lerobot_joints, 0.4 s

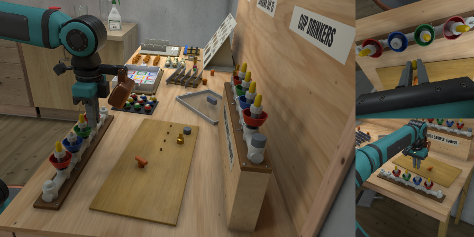R joints 1 -17 113 0 84 0, 487 -6 126, 0 0 -100, 2 100 0, 12. Camera 729 -625 496, -3 88 -48, 100 6 6
{"j1.pos": 0.9, "j2.pos": -16.6, "j3.pos": 112.6, "j4.pos": 0.3, "j5.pos": 83.7, "j6.pos": 0.2, "grip.pos": 11}

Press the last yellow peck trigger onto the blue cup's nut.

{"j1.pos": 5.7, "j2.pos": -21.1, "j3.pos": 115.3, "j4.pos": 0.0, "j5.pos": 85.8, "j6.pos": -4.5, "grip.pos": 0}
